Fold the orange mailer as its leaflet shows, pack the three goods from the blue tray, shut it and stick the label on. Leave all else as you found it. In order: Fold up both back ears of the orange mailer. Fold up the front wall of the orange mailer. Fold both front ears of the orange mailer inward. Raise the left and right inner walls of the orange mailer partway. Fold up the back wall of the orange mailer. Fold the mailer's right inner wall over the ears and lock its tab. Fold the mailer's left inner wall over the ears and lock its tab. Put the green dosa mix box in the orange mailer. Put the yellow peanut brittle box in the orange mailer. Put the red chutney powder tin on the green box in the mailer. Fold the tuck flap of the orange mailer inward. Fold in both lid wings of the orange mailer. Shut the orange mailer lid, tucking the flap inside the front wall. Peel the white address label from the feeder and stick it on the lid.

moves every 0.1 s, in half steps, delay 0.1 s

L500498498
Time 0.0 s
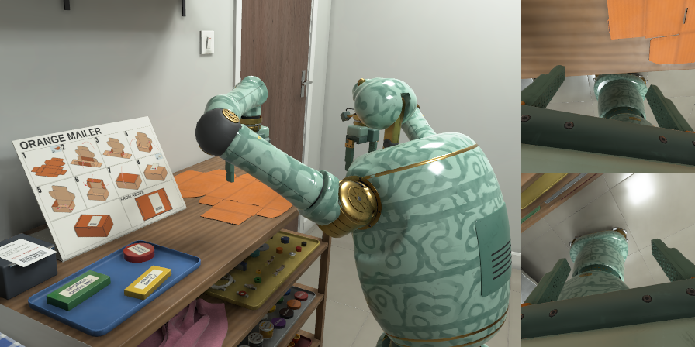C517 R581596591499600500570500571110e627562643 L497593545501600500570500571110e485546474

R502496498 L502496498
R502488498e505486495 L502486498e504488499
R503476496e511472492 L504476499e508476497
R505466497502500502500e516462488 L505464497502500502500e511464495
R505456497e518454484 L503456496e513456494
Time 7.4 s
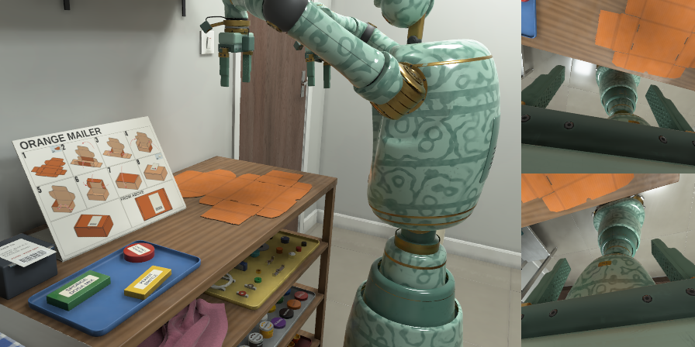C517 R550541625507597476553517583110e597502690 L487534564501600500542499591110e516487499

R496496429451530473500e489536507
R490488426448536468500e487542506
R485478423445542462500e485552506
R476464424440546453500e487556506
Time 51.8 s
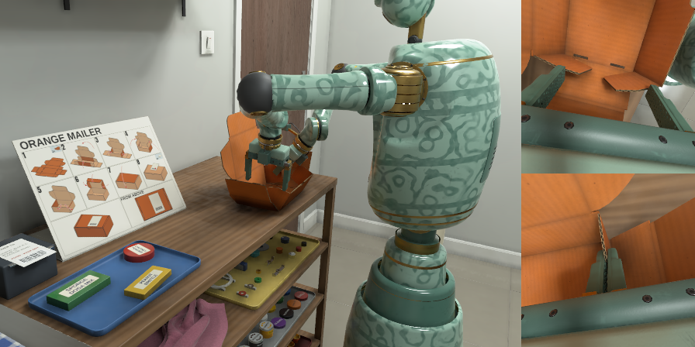C517 R518617639442578523537500593002e578537682 L510610580496598520592512462110e503531503

L478512515502488498500
L480520513497490492500
L487526508494494485495
L493528505494498485500
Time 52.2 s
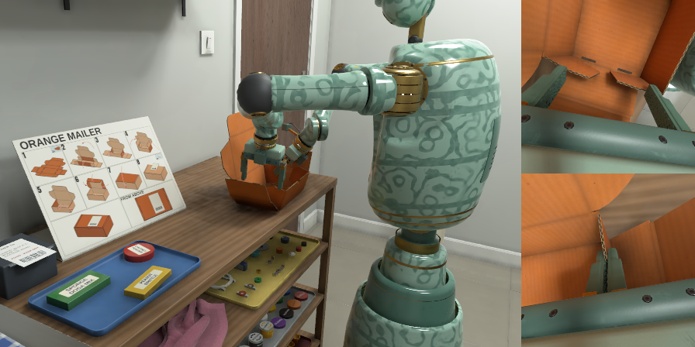C517 R518617639442578523537500593002e578537682 L506610583497598520594509468106e503531505

L500526502493500489496
R505512497 L504522499497502495500
R505512497 L507522497499504496496
R507514497 L508522497497508495500
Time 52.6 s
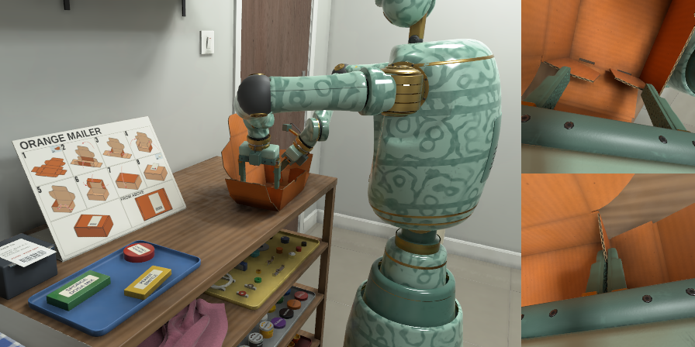C517 R518618639441577523537500593002e578537682 L506612584505598517595501468097e503532507

R505514497 L510522497497508495500
hold
hold
R502510498
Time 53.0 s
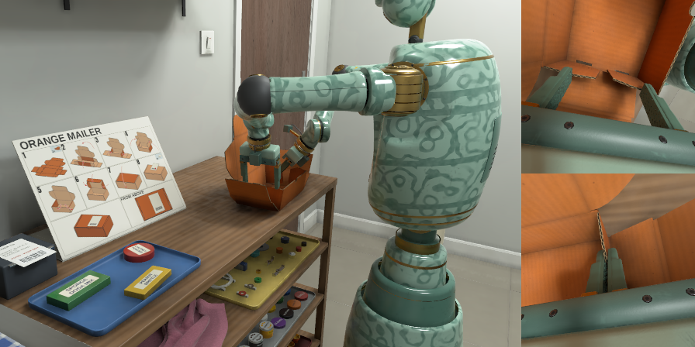C517 R519618638441577523537500593002e578538682 L506612584507598517593499464092e503533508

hold
R502510498499498494520
hold
hold
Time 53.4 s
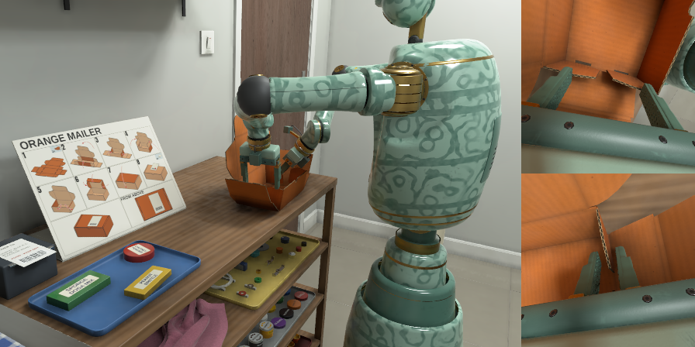C517 R519620638442578523537500593022e578538682 L507612584508598517593499464092e503533508

R498498500500500498500
R500496500
R513482496
R525464492498500498495
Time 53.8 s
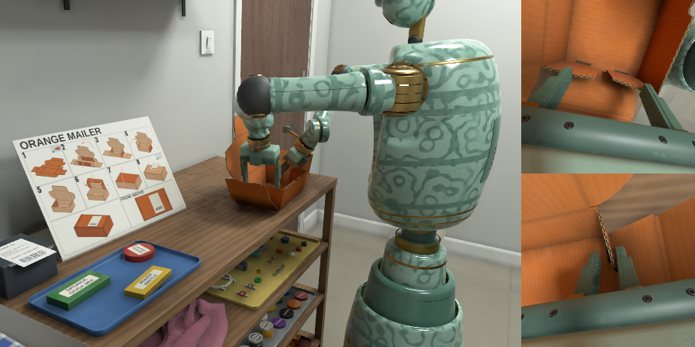C517 R520619638443579523537500593022e578538681 L507612584508598517593499464092e503533508

R531448492495500495500
R528438502489500492485e528446528
R526428516480498485500
R526420530473496478478
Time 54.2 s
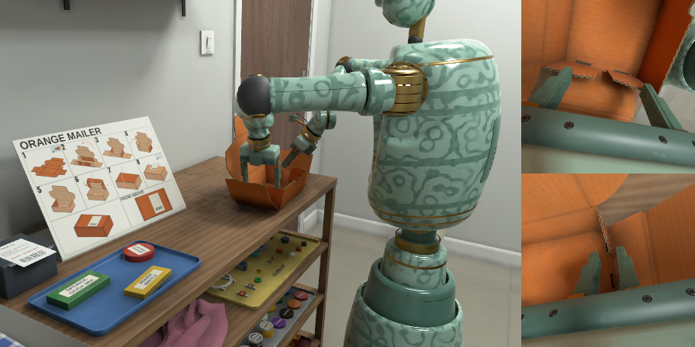C517 R526608637446582518536503593020e582531685 L507612584508598517593499464092e503533508

R525432552469496475500
R526448572469496475500
R524470590471496478500
R522486600472496482500
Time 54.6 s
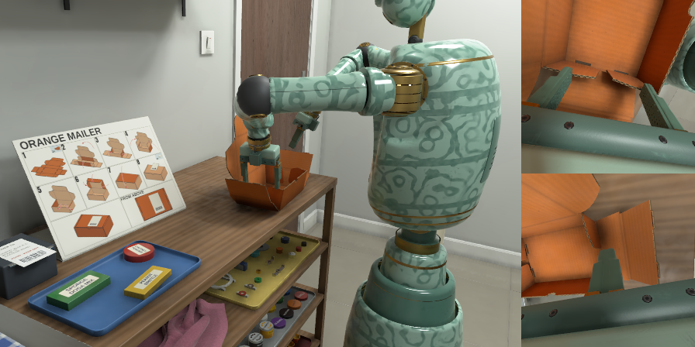C517 R532595649461592499535516592000e600519696 L507612584508598517593499464092e503533508

R520506600476498484500
R520526588480498487500
R517558563485498494500
R514582542490500501500
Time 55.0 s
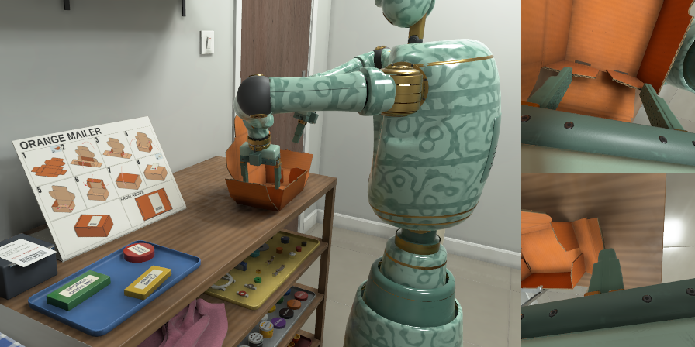C517 R536598669470594483536528589000e616521701 L507612584508598517593498464092e503533507

R508584517491500505500
R498572498489500508500
R488550474480502513500e498528500
R480528459478502515500e496526497 Le499504508
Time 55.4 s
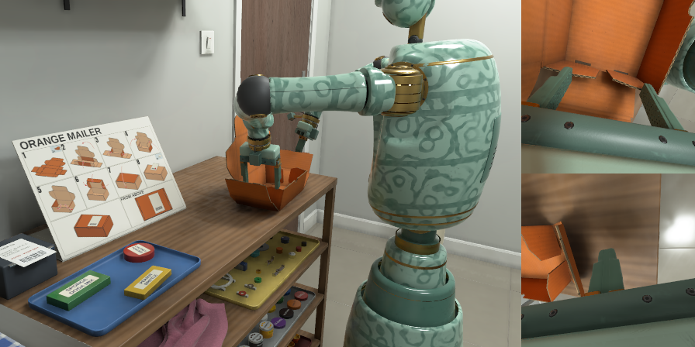C517 R537614671467591474534537586000e618530702 L507612584508598517593498464092e503533508

R475504450484504516500e490516497
R471488447494506513500
R467476445504508513500
R467470447510508512500
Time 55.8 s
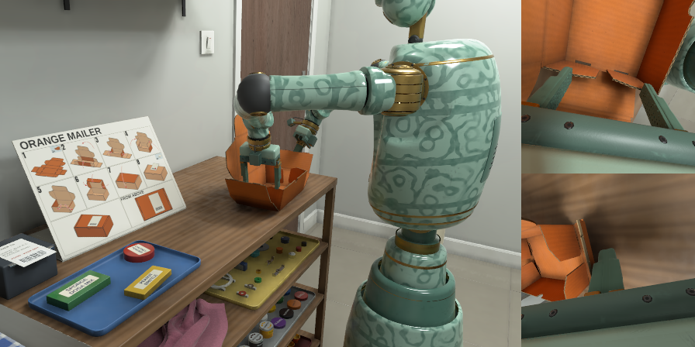C517 R532614661457584468532548581000e616533701 L507612584508598517593498464092e503532508

R469466451521506509500
R470466455527506506500
R466468453531508506500
R467476451532508505510
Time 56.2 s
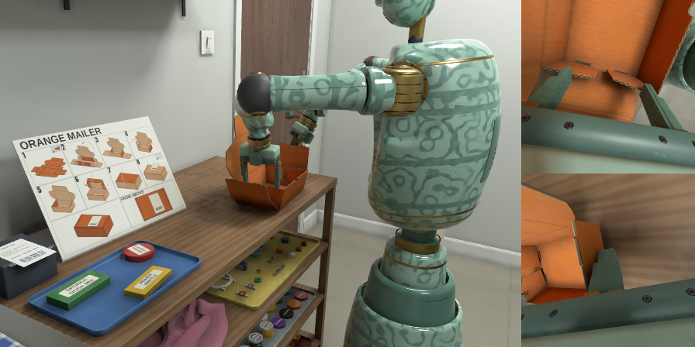C517 R526607650450585483534537587000e608531699 L507612584508598517593498464092e503532508

R469484447532506505507
R471490447532504503516
R475498460532502501500
R481504475531502498527
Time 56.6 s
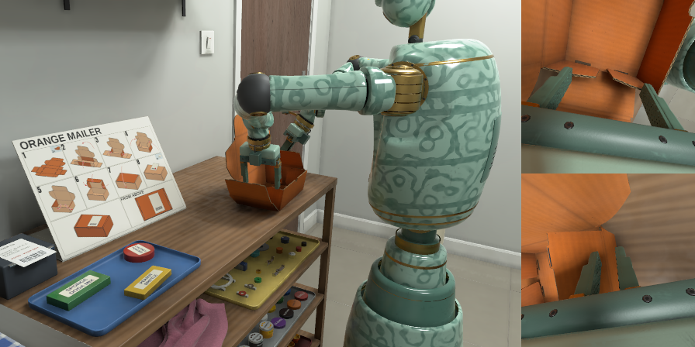C517 R520604640447585505536517592024e592530692 L507612584508598516593498464092e502532508

R486516488525500495500e443494460
R491526495519500495500
R494520499511500495500
hold
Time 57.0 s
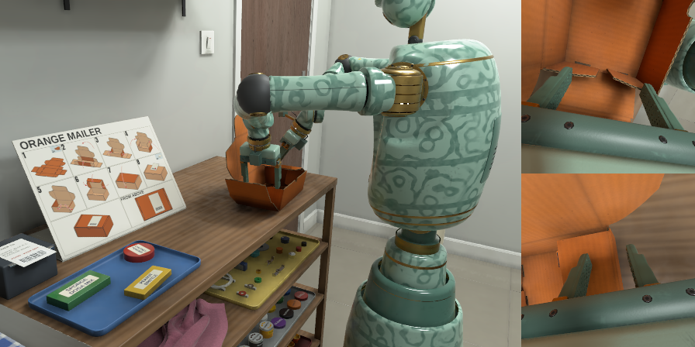C517 R518607637449584519536501593048e580529684 L507612584508598517593498464092e502532508

hold
hold
hold
R499522504 L499522496498500502494
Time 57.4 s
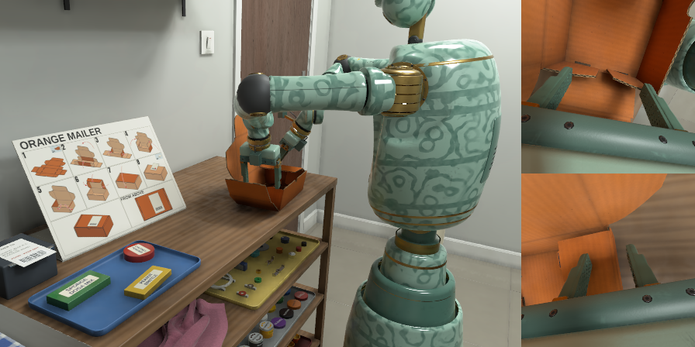C517 R518607637449584520536500593048e579530683 L507612584508598517593498464092e502532508

R499540504500500498496 L498524498497500504488
R500550500 L498524498499502504500
R503546494500502498493 L498522498
R503542492
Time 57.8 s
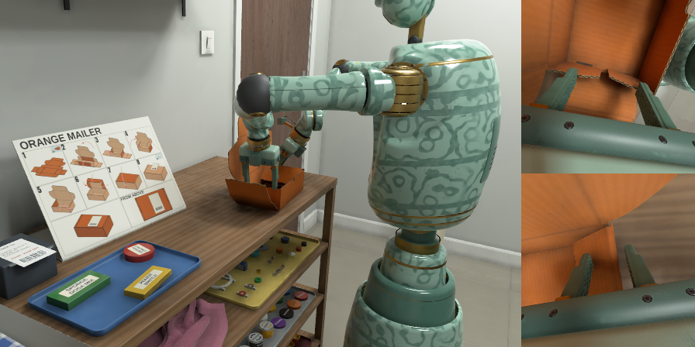C517 R518613637449584520536500593040e578534682 L506613584507598517593500464080e502532508

R505542493500500498493
R504542499
R504540503500500498497e499520494
R501524506e500508498
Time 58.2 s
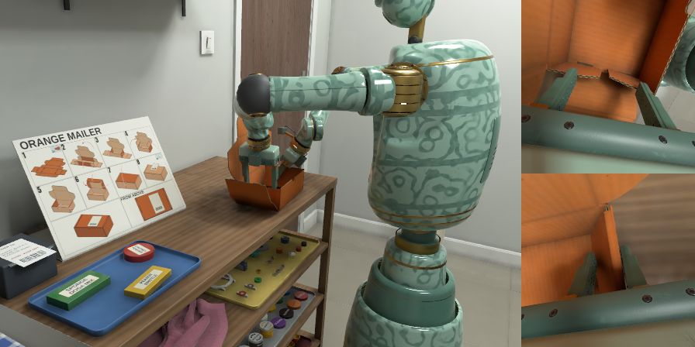C517 R519621635449584520537500593030e577540680 L506613584507598517593500464079e502532508

R501508506500500500486e502500502
R503500508
R503500508502500498490 L503522496498500502500
R503498508502500498490 L503520496
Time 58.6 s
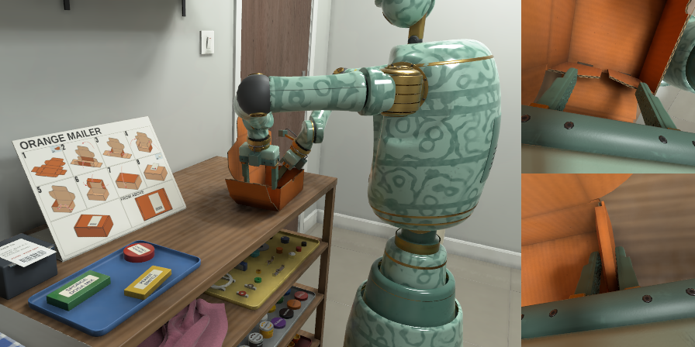C517 R519623636449584519537501593019e578541681 L506613584507598517593500464079e502532508

R503498508502498498491 L503518496
R503498507502498498493 L503516496
hold
hold
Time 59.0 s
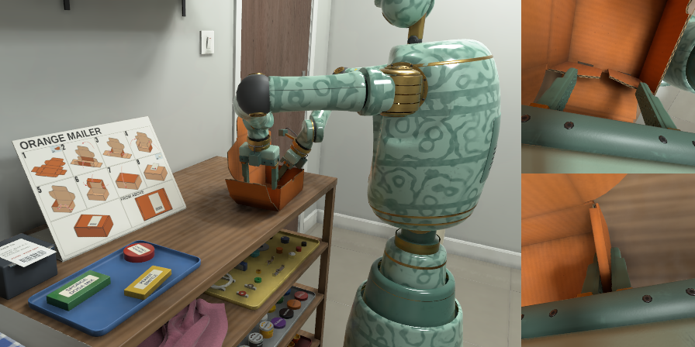C517 R519623638450584520537500593009e578540682 L506613584506598517593500464080e502532508

R500500502500498500496
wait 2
R500504502
R500508502
R502514502
R502518502
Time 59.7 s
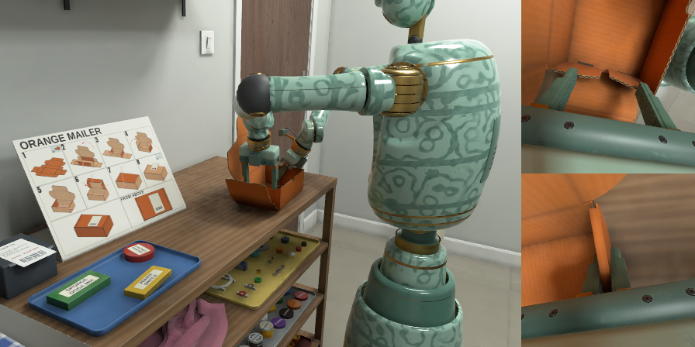C517 R519623638450584520538500593009e578540681 L506613584506598517593500464080e502532508

R502524502
R502528502
hold
hold
